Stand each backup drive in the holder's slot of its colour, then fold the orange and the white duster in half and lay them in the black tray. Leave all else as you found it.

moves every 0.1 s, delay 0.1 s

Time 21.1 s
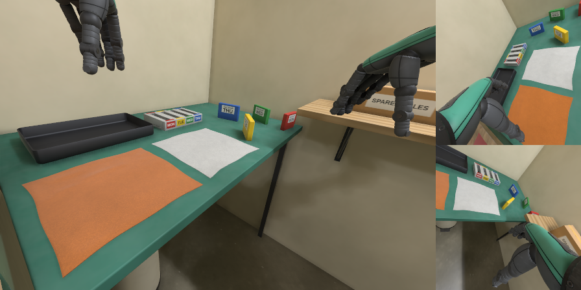C524 R567514325500600500480500598096t515488623i521606624m504606625r487607622l472604602e619502241 L457503327500600501521500402096t515512623i521394624m504394625r487393622l472396602e413499249 E487502

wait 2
Li501500500r500511501l500502501
Li502500500m501500500r500542494l502524507
Li502500500m502500500r502564467l506554496
Lr503552448l507562468
Lr502524453l504538454
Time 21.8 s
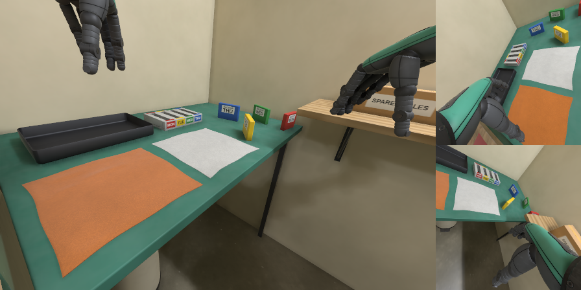C524 R567514325500600500480500598096t515488623i521606624m504606625r487607622l472604602e619502241 L457503327501600501521500402096t515512623i523395624m505394625r488449604l476436606e413499249 E487502

Li501500500l502512463
Ll500499483
Lr500500498
R500497499 L500497499
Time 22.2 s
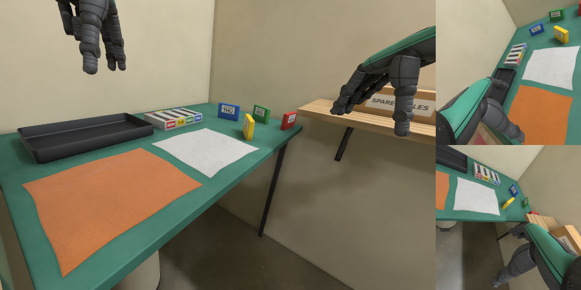C524 R567514325500600500480500598096t515488623i521606624m504606625r487607622l472604602e619502241 L457503327501600501521500402096t515512623i524395624m506394625r490460568l478461562e413499249 E487502

R500491498e500491496 L501490498e502500504
R501483497501500500500e500481493 L501482497501500500500r500499499l501500499e503497506
R501477497e500472491 L501476496e505491504
R500474497501500500500e499469492 L500474496e507487503
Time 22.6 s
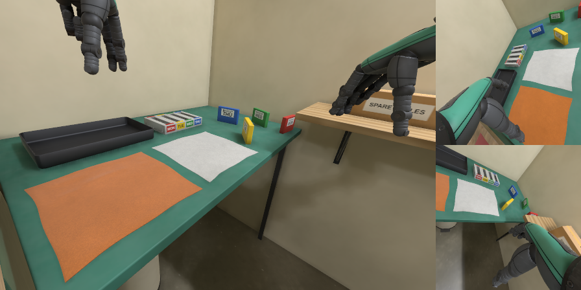C523 R567514326500600501479499598096t515488623i521606624m504606625r487607622l472604602e619502241 L457502329501600501521501402096t515512623i524395624m506394625r490460567l478461560e414502252 E487502

R500472498e498467493 L500472498e509483501
R500475500e498468493 L500475501500500500500e508482499
R500479501e498470494 L501479501e507482498
R500482500e499473494 L500482500e505484497
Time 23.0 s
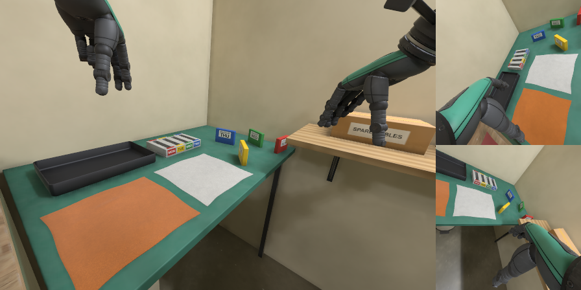C519 R565516333500600502479498598096t515488623i521606624m504606625r487607622l472604602e616503246 L455505335501600502521501402096t515512623i524395624m506394625r490460566l479461559e416509260 E487502

R500481500e499474495 L500481500e505484497
R500480500e499473495 L500480500e506483498
R500480500e499472495 L500480500e506482497
R500480500e499472495 L500481500e506482497
